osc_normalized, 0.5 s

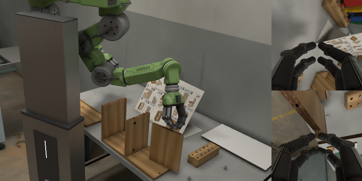R 79 -520 250, -29 -31 -91, 78 -62 -4, 5, tips 18 -11 146, 18 11 145, -18 8 145, -18 -8 145. L 581 92 201, 12 -66 -74, 13 -73 67, 3, tips 19 10 147, 18 -10 147, -18 -9 146, -18 10 147. Base. Camera -998 -860 909, 81 41 -41, 47 -88 5

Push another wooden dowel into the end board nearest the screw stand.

[0.007, 0.004, 0.005, 0.050, -0.031, 0.065, 0.80, 0.000, -0.028, 0.003, 0.000, 0.034, 0.002, 0.000, 0.030, 0.000, 0.000, -0.029, 0.000, 0.000, 0.000, 0.000, 0.000, 0.000, 0.000, 0.95, 0.000, 0.000, 0.000, 0.000, 0.000, 0.000, 0.000, 0.000, 0.000, 0.000, 0.000, 0.000, 0.000, 0.000, 0.000]
